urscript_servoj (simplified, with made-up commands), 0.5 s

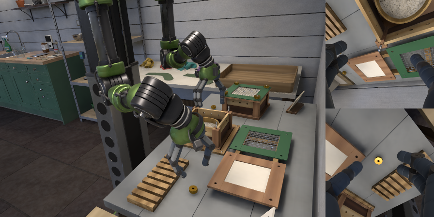R joints 32 1 107 45 -98 109, 462 -351 160, 5 7 -100, -64 -76 -9, 52, tips 0 -35 146, 12 34 146, -12 34 146. L joints -43 -9 124 -34 -105 -84, 371 8 189, 13 -28 -95, 52 84 -17, 97, tips 0 57 146, 12 -56 147, -12 -57 147. Torso joints 788. Base. Camera 702 -812 565, -52 75 -40, 84 53 -10
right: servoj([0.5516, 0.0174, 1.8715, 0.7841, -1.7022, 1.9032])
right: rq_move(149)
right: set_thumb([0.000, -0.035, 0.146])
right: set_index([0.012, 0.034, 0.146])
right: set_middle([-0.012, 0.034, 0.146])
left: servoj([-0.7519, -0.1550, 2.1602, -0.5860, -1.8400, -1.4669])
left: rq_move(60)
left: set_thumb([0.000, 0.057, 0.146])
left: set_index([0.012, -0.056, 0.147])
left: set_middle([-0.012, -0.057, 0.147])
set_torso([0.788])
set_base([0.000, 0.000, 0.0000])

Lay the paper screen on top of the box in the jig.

right: servoj([0.3570, 0.3266, 1.2324, 0.9279, -1.7964, 1.3926])
right: rq_move(146)
right: set_thumb([0.000, -0.036, 0.146])
right: set_index([0.012, 0.035, 0.146])
right: set_middle([-0.012, 0.035, 0.146])
left: servoj([-0.6397, -0.0505, 2.0790, -0.2780, -1.7636, -0.8325])
left: rq_move(135)
left: set_thumb([0.000, 0.039, 0.146])
left: set_index([0.012, -0.039, 0.147])
left: set_middle([-0.012, -0.039, 0.147])
set_base([0.000, 0.000, 0.0001])
